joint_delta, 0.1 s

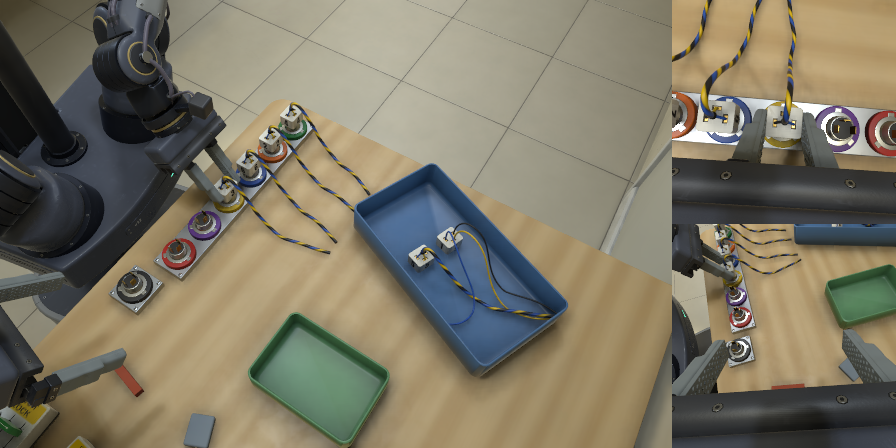R joints 19 5 -16 77 32 97 80, 405 -355 204, 29 69 -66, 91 -41 -2, 110. L joints -24 27 37 112 -64 58 82, 388 -57 51, 53 -10 -84, -19 -98 0, 32. Torso joints 285. Camera 731 -457 741, -19 49 -85, 93 36 0

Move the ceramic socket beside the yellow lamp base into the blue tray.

R500499500501500500500500 L501492506491513509485468
